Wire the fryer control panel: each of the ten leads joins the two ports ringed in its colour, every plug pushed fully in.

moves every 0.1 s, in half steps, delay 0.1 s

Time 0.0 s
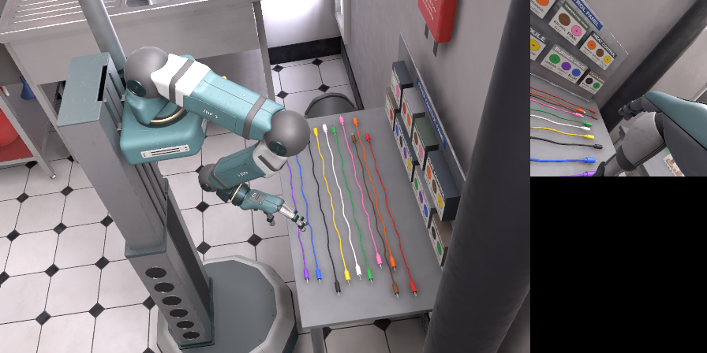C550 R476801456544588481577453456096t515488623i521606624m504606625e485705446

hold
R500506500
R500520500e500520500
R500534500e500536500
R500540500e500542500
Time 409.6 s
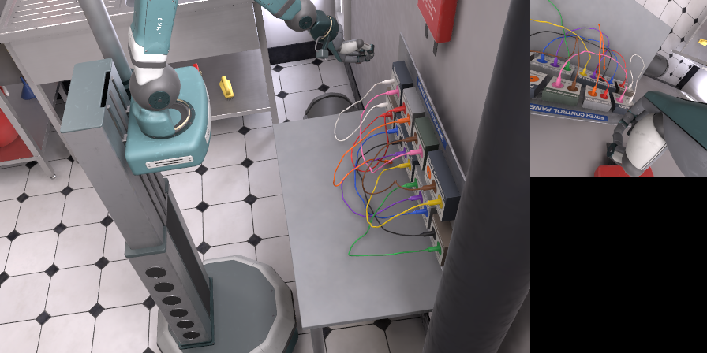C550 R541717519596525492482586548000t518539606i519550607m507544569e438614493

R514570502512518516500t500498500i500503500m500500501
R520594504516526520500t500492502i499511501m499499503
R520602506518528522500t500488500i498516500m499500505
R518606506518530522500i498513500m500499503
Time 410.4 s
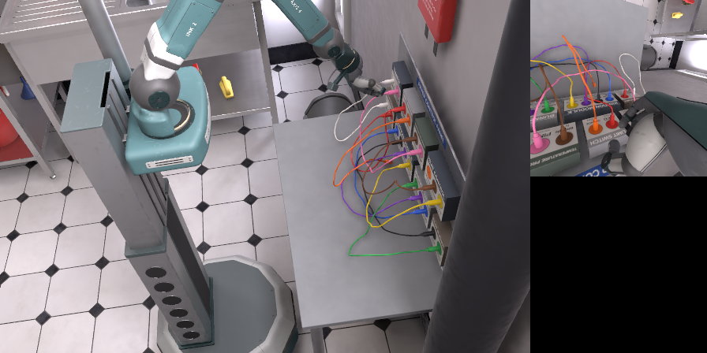C550 R548757519576555467483567572014t518527606i517567608m506543574e470636503

R518584502510526516500
R520566498506518510500
R522548494504512506500
R524534492502508502500
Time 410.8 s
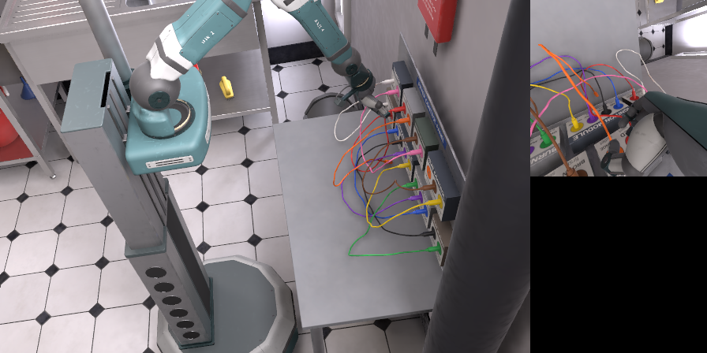C550 R552774518564565458490561579014t518527606i517567608m506543574e479648505

R522526490
R518522490500502498500
R516518490500502498500
R510512494500502500500
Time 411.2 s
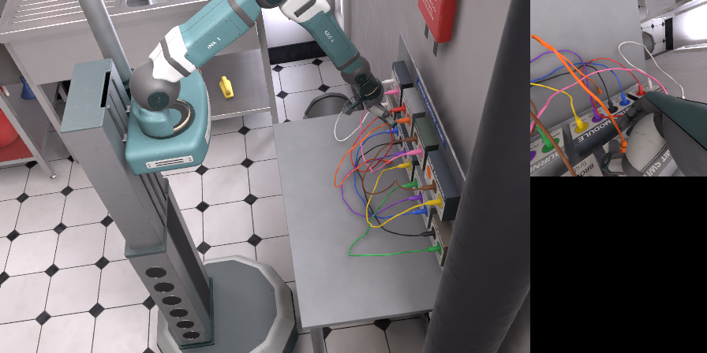C550 R556780516562565456492561579014t518527606i517567608m506543574e483653504

hold
hold
hold
R490504492t499501500i500499500
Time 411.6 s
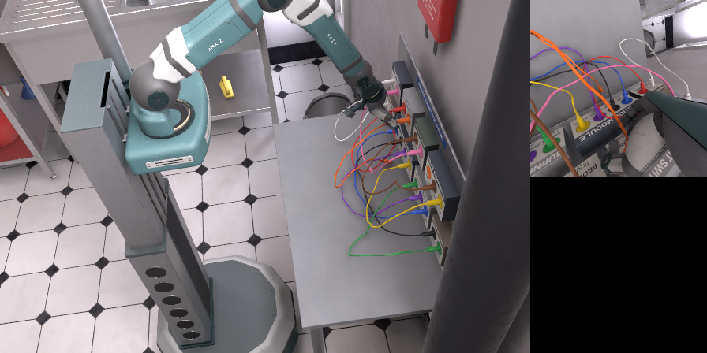C550 R557781516562565456493560579014t518527606i517567608m506543574e483654504

R480510488t500503499i501497499m500500498
R484506490t500505500i500495500m500500501
R494502496i500495500
Ri500496501
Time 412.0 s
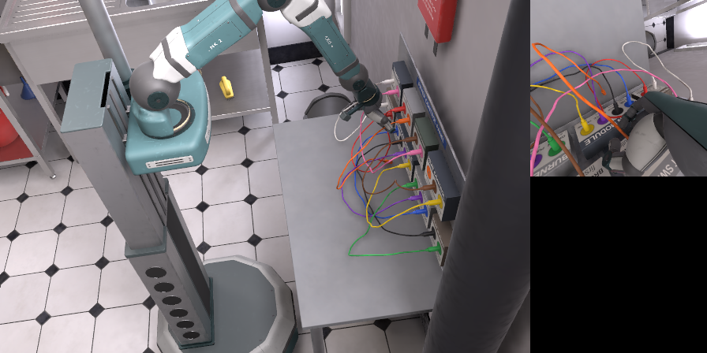C550 R554782514562565456493561579008t517530606i518564607m506543574e483653504

Ri500495500
Rt500502500i501495500
Rt500503500i501495500
Rt500503500i500495500
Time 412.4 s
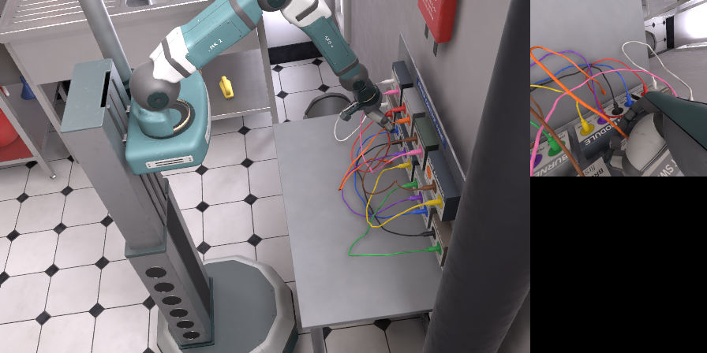C550 R554782514562565456493561579003t517533606i518558608m506543574e483653504

Rt500503500i500495500
Rt500503500i500495500
Rt500503500i501495499
Rt500503500i501495499
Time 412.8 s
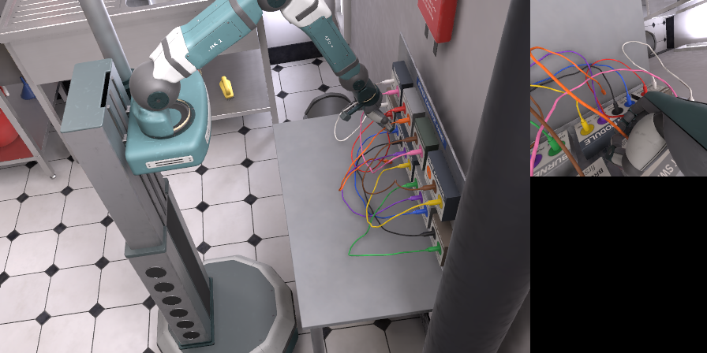C550 R554782514562565456493561579000t517537607i519552608m506543574e483653504

R498500498t500503500i501495499
R482500492t500504500i500497499
R466500486498498500500t500505500
R454498478496494500500t500506499
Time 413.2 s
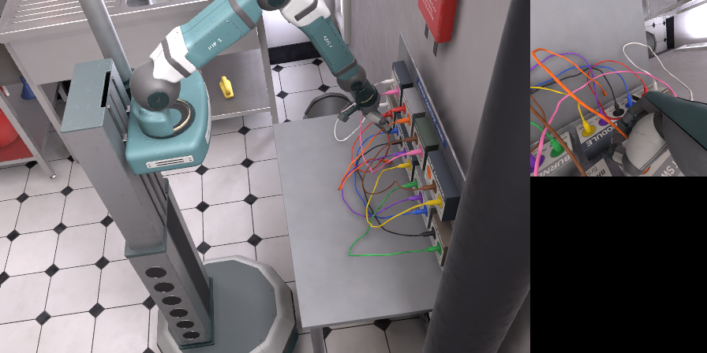C550 R551782513562565456492561579000t517539608i519550608m506543575e482652503

R448498468492490500500t501506499
R448496460490484500500t501506498
R448494456488482500500t501507498
R450492452488486500500t501503498i501498498m500500499
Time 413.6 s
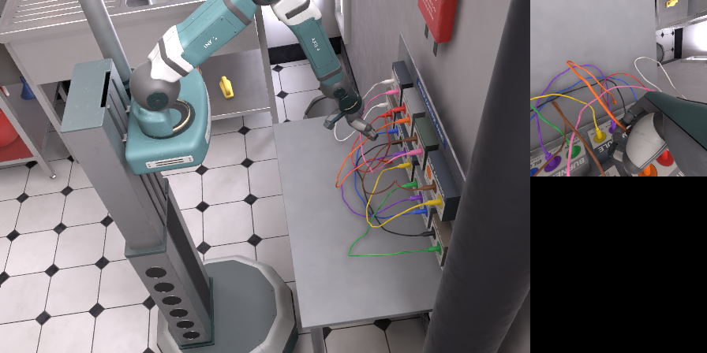C550 R541782506566562458486566574000t517541608i519551609m506543575e480648501

R454492448490490500500t501505497i501495497m500500498
R458490444492494500500t501506496i501494496m500500497
R460490444494498500500t501506496m500500497
R462488442494502500500m500500497
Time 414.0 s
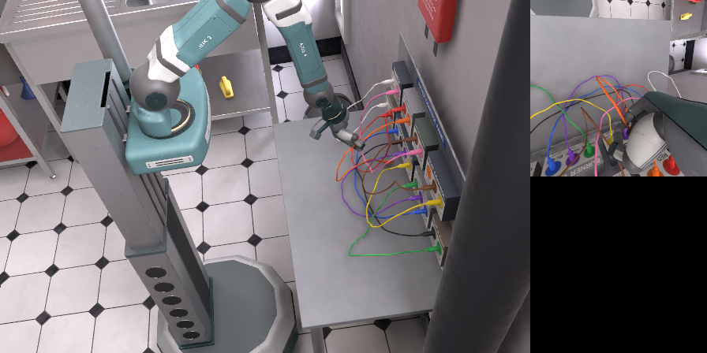C550 R531779496569559458481571568000t517541607i519551609m506543572e478643496

R464488440494504500500m500500497
R468486440496506500500m500500497
R470486438496508500500m500500497
R470484436496508500500m500500497
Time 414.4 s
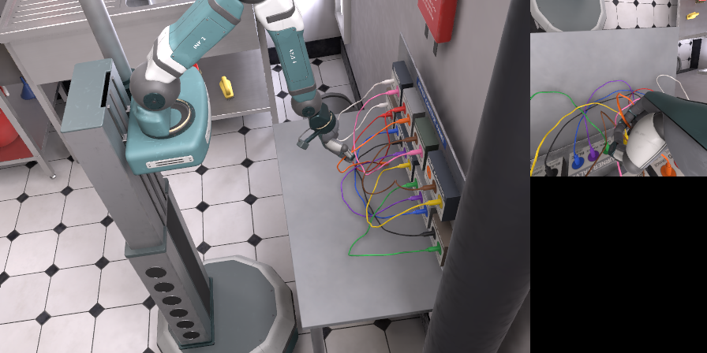C550 R522776482568557453484573566000t517541607i519551608m506544568e474638488

R472484436496510500500m500500497
R476484436498512500500m500500497
R476482436498512500500m500500497
R476480436498512500500m500500497
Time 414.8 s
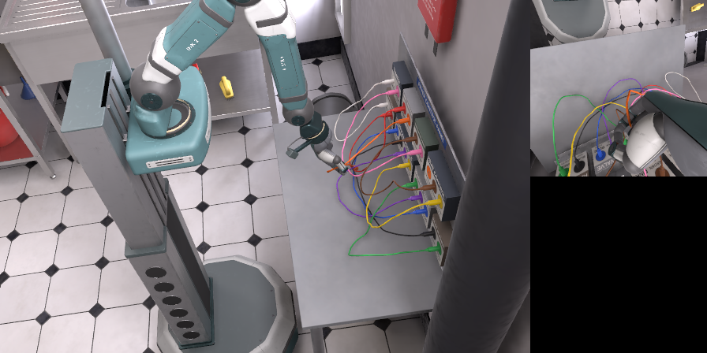C550 R518772469564556447490575566000t517541607i519551608m507544566e471634480

R474482434498514500500m500500497
R474482432498514500500m500500497
R472482434498514500500
R472484440498512500500m499500498
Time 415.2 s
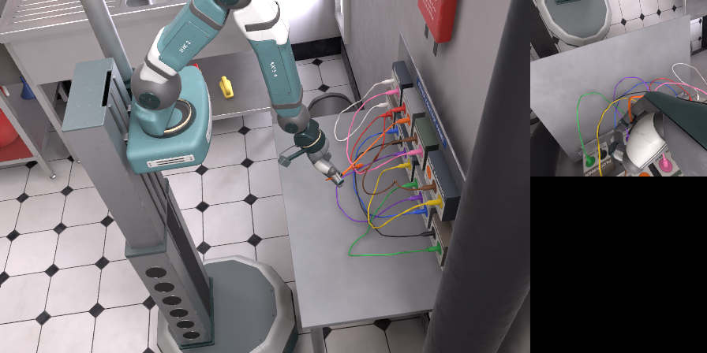C550 R513768455558554439498576565000t517541607i519551608m507546565e466631473

R476486448498510500500m499499498
R486492468m499499498
R494498490
hold
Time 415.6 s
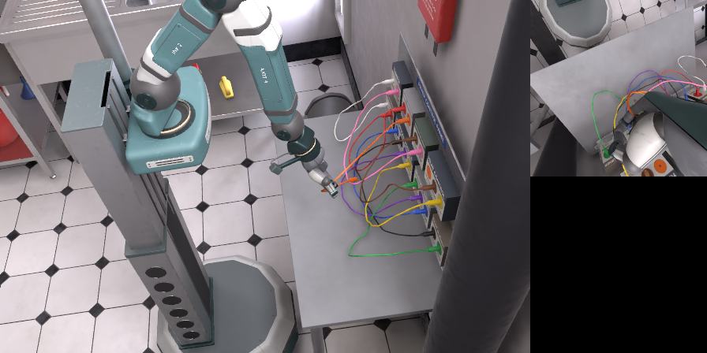C550 R510766448554554436502576565000t517542607i519552608m507545563e464629470

hold
hold
hold
R498500504
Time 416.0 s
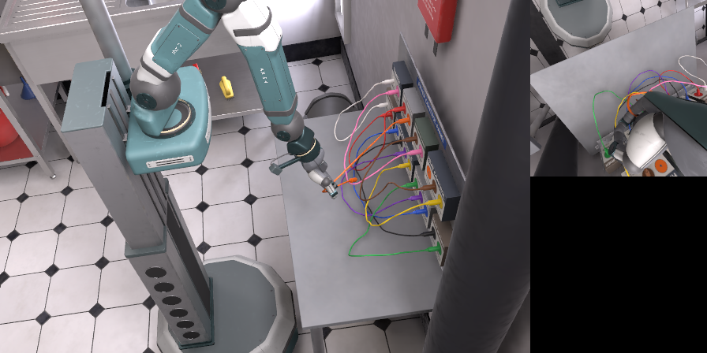C550 R510766447554554435502576565000t517542607i519552608m507545563e464629469

hold
hold
hold
R500490516500494502500
R504480526500490504500
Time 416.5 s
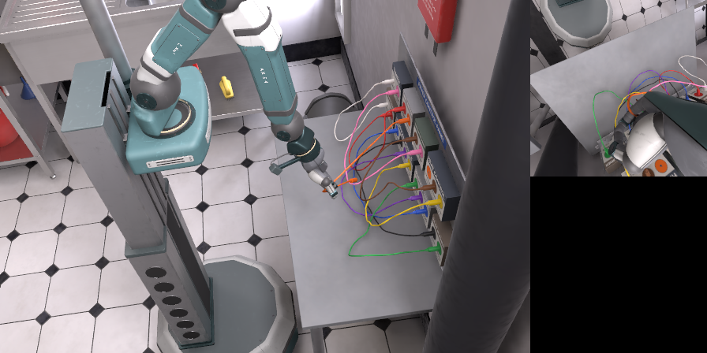C550 R510766447554554435502576565000t517542607i519552608m507545563e464629469

R506476532500490504500
R508474534502490504500
R508472534500490506500
R506470532500490506500
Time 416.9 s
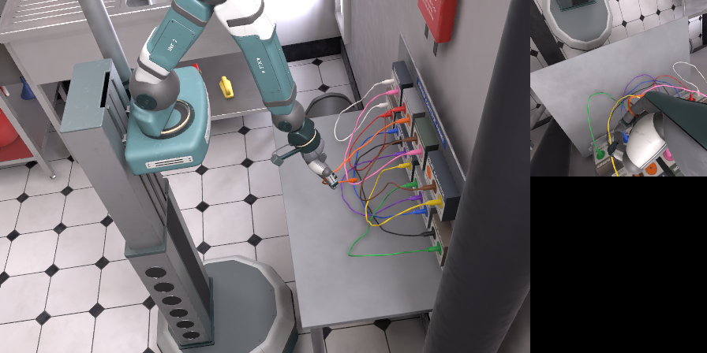C550 R511762453557555439496576565000t517542607i519552608m506545562e459625473

R504466532500490504500
R504464532500490504500
R504464530500490504500
R504462530500490504500
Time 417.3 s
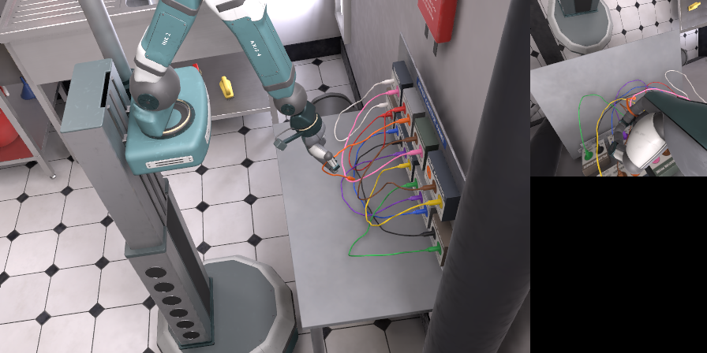C550 R512755460559558444488575565000t517542607i519552608m506545562e453621478

R502462530500490504500
R502464530500490504500
R502466530500490504500
R502470526500492504500
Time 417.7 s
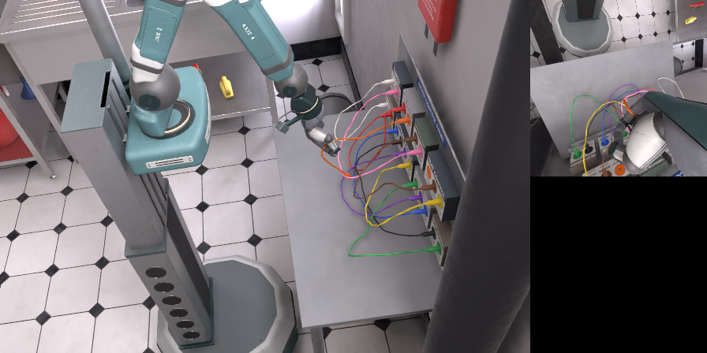C550 R513746466561559448481575563000t517542607i519552608m506545562e444616481

R502482516500494502500
hold
hold
hold
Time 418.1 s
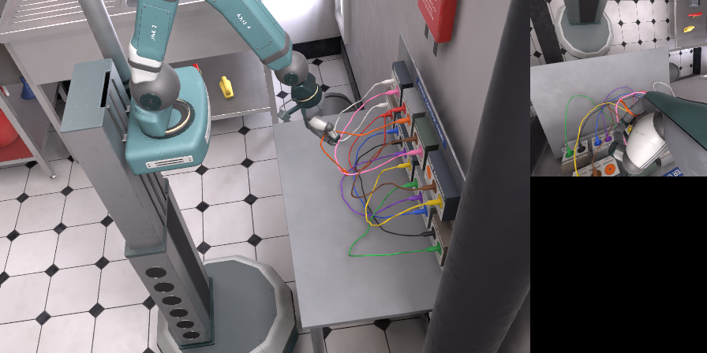C550 R513742470563560451477575562000t517542607i519552608m506545562e441615482

hold
hold
hold
hold
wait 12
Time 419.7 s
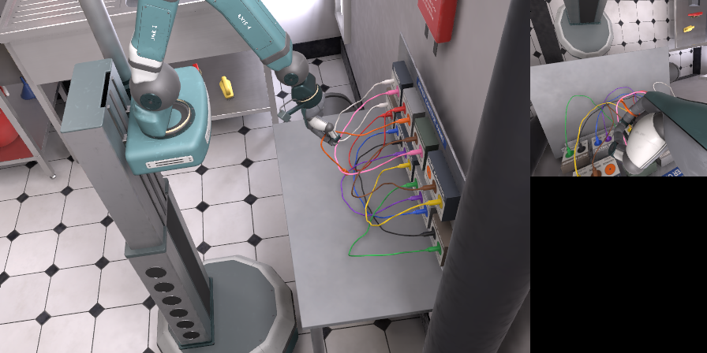C550 R513742470563560451477575562000t517542607i519552608m506545562e441615482

hold
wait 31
R520492508500500496500
R542486516500498492500
R552484518500496492500
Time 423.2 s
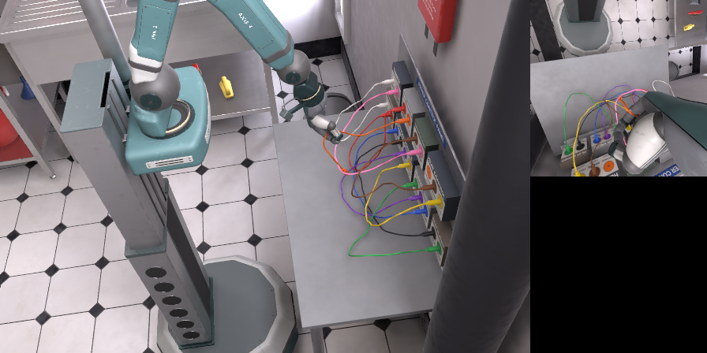C550 R516741471564559451479575563000t517542607i519552608m506545562e441615483

R552482520500496490500
R550482520502498490500
R548480520502498490500
R548478520502498490500
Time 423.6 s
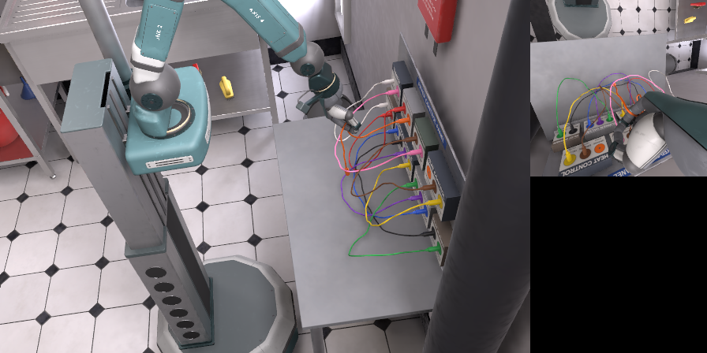C550 R528737475569555453482576563000t517542607i519552608m506545562e444616484

R546474518502498490500
R542470516500498492500
R540466516500498492500
R538466514502498492500
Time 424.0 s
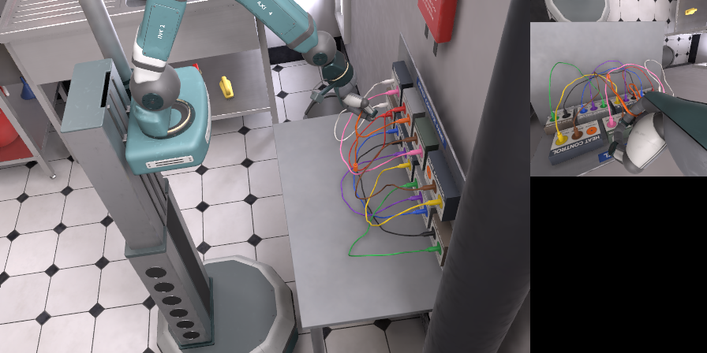C550 R538731478573551454487576563000t517542607i519552608m506545562e445617485

R538466514502500492500
R536468514502500492500
R532472512502500494500
R518482506500500496500
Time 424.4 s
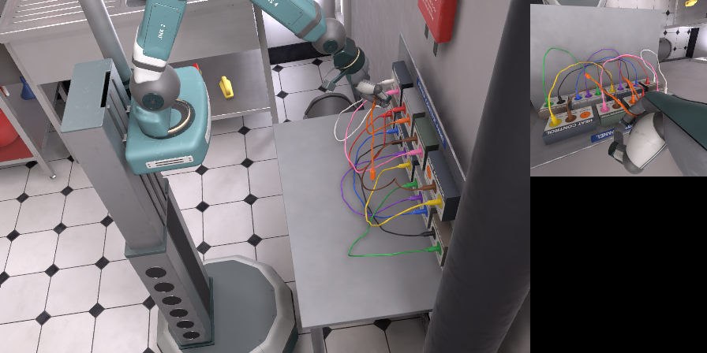C550 R546724481576547455491576564000t517542607i519552608m506545562e445617486

hold
hold
hold
R500500500500500500500
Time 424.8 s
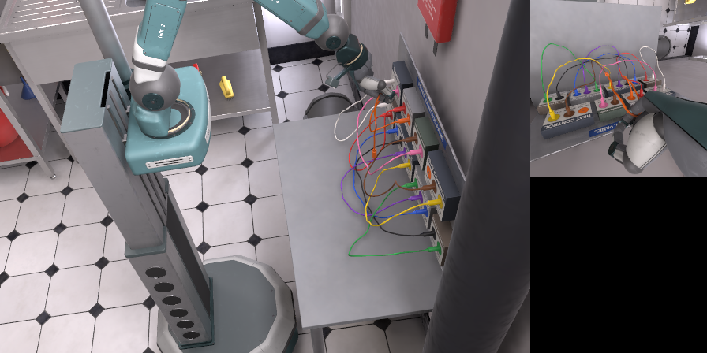C550 R547722482577546455492576564000t517542607i519552608m506545562e445617486

hold
hold
hold
hold
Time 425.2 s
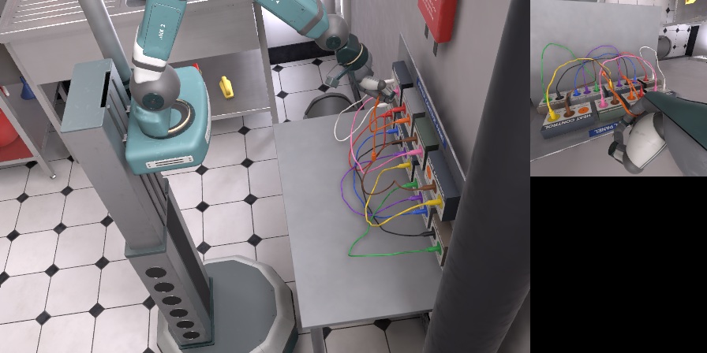C550 R547722482577546455492576564000t517542607i519552608m506545562e445617486

hold
hold
hold
hold
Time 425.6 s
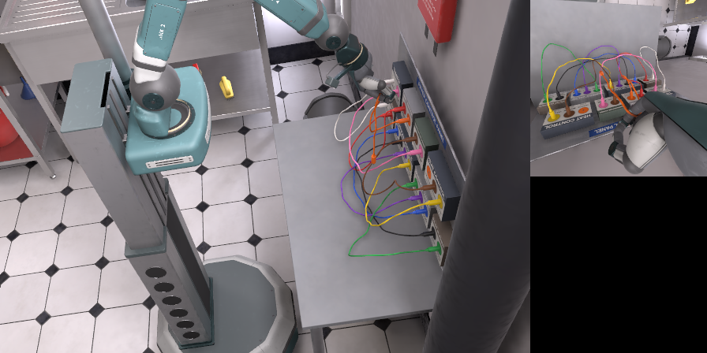C550 R547722482577546455492576564000t517542607i519552608m506545562e445617486

hold
hold
hold
hold
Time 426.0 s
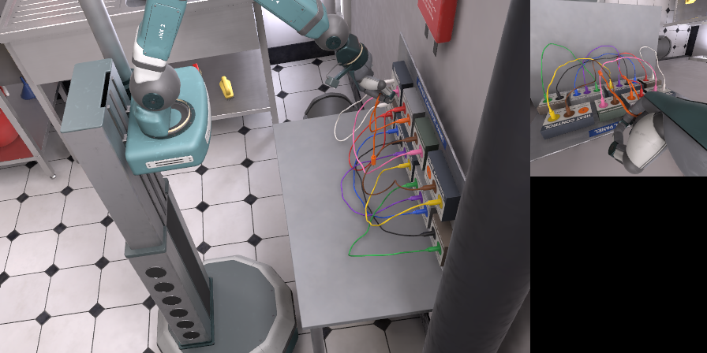C550 R547722482577546455492576564000t517542607i519552608m506545562e445617486

hold
hold
hold
hold
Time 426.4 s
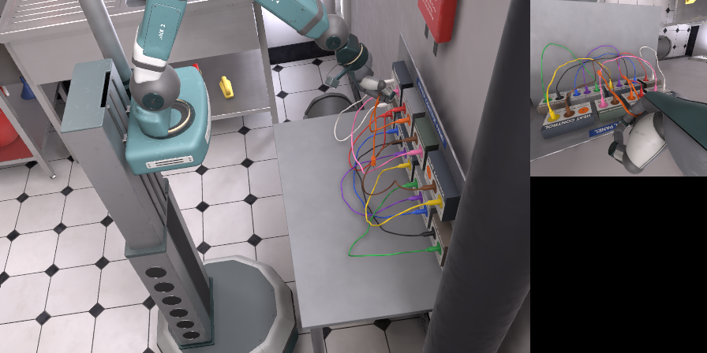C550 R547722482577546455492576564000t517542607i519552608m506545562e445617486

hold
hold
hold
hold
